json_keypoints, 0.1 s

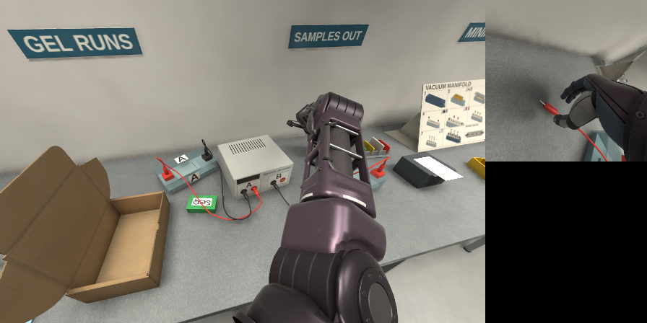R 264 -753 47, -18 2 -98, -14 -99 0, 31, tips 12 17 104, 19 61 106, 5 61 105, -8 34 56, -18 33 50. Base. Head -50 40. Camera 104 -69 501, 49 -58 -65, -77 -64 0
{"arm": {"points": [285.1, -755.3, 165.0, 267.5, -727.4, 46.8, 260.6, -777.7, 46.9], "thumb": [12.4, 17.5, 104.3], "index": [19.5, 60.9, 105.7], "middle": [5.3, 60.9, 105.4], "ring": [-8.2, 33.8, 55.8], "little": [-17.9, 33.0, 50.1]}, "base": [0.0, 0.0, 0.000], "head": [-0.876, 0.705]}

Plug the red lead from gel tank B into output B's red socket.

{"arm": {"points": [284.4, -755.6, 156.9, 266.8, -727.8, 38.8, 259.9, -777.9, 38.9], "thumb": [12.3, 17.8, 104.5], "index": [19.4, 61.0, 105.7], "middle": [5.9, 60.7, 105.3], "little": [-17.7, 33.0, 49.4]}}
